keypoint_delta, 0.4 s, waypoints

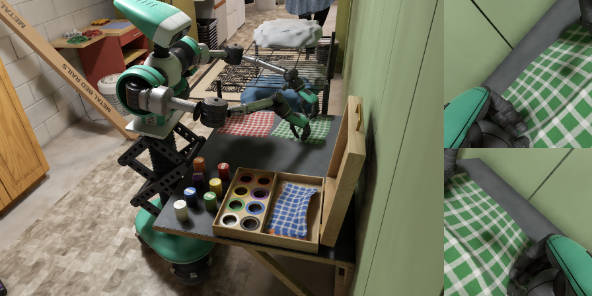R 288 823 1315, 6 100 3, 99 -6 -16, 5, tips 15 39 122, 21 59 125, 4 59 124, -13 59 122, -27 60 109. L 368 822 1497, 3 100 -5, -79 6 61, 6, tips 15 -38 123, 21 -57 125, 4 -60 125, -13 -54 122, -28 -56 109. Base. Camera 837, -4 55 84, 100 8 0

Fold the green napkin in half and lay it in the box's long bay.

R500491500485501503512500499t500491503i500504500m500505502r500504500l500505500 L500491500497501503504500498t500503501i500500500m500500500r500500500l500499500 B499500500
